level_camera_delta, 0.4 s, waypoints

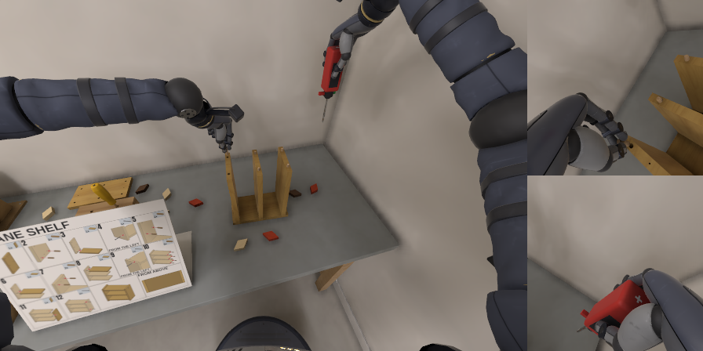R 198 188 572, -1 100 0, -25 0 97, 34, tips 25 29 122, 23 79 125, 4 78 125, -12 65 120, -27 73 109. L -117 363 457, -1 100 0, -26 -1 -97, 0, tips 15 -38 124, 24 -53 126, 6 -53 125, -10 -40 64, -21 -39 58. Base. Head 0 47. Camera 669, 0 73 68, 100 0 0

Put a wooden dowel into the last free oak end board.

R498498499500500500485t501546472i498464489m501488497r500500500l500500500 L499502499501500500500t500499500i500502500m500500500r500500500l500500500 B500500500
